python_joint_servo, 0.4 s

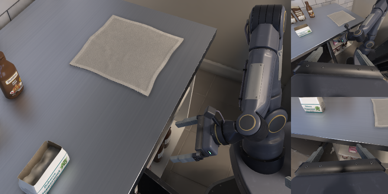R joints -2 5 45 125 104 -75 106, 407 -163 892, 72 -41 -57, -49 -87 0, 110. L joints -22 -1 -12 71 34 96 109, 366 124 1126, 8 -82 -56, -100 -7 -5, 110. Torso joints 267. Camera 668 280 1732, -21 -59 -78, -94 33 1
right.servo_j([-0.038, 0.083, 0.788, 2.176, 1.808, -1.308, 1.856])
right.gripper.move(0.110)
left.servo_j([-0.385, -0.010, -0.213, 1.235, 0.594, 1.674, 1.909])
left.gripper.move(0.110)
torso.move(0.267)

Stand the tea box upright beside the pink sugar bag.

right.servo_j([0.060, 0.086, 0.711, 2.022, 1.770, -1.099, 1.591])
left.servo_j([-0.385, -0.010, -0.213, 1.234, 0.594, 1.674, 1.910])
